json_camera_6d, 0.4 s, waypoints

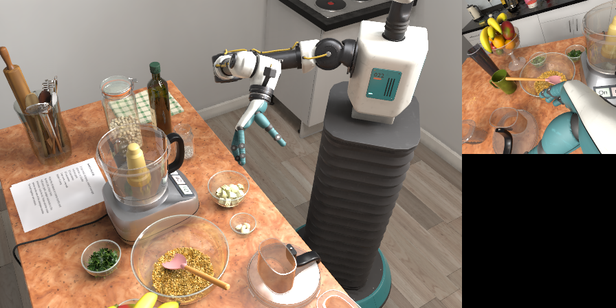R 81 -7 1180, 41 91 -5, -91 40 -12, 96, tips 15 -12 123, 21 106 124, 4 106 125, -13 107 122, -28 104 102. Camera 1094, 0 -74 -68
{"arm": {"position": [0.081, -0.007, 1.180], "rotation": [0.088, -0.100, -0.991, -0.907, 0.404, -0.121], "gripper": 0.096, "thumb": [0.015, -0.012, 0.123], "index": [0.021, 0.106, 0.124], "middle": [0.004, 0.106, 0.125], "ring": [-0.013, 0.107, 0.122], "little": [-0.028, 0.104, 0.102]}}

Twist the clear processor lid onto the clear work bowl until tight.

{"arm": {"position": [0.086, 0.158, 1.163], "rotation": [0.277, -0.174, -0.945, -0.850, 0.414, -0.325], "gripper": 0.096, "thumb": [0.015, -0.012, 0.123], "index": [0.021, 0.106, 0.124], "middle": [0.004, 0.106, 0.125], "ring": [-0.013, 0.107, 0.122], "little": [-0.028, 0.104, 0.102]}}
